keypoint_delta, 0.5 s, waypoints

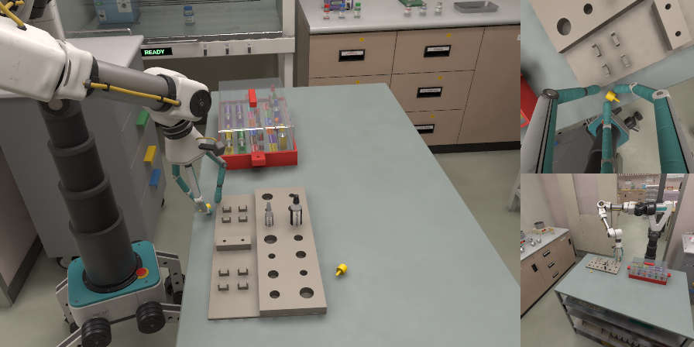R -138 611 776, 17 98 12, -81 21 -55, 27, tips 0 -20 200, 18 10 200, -17 10 199. Base. Camera 629, -2 57 82, 100 4 0

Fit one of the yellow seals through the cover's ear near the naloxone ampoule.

R500502500491502493509497505t500508500i494497500m504498500 B500500500
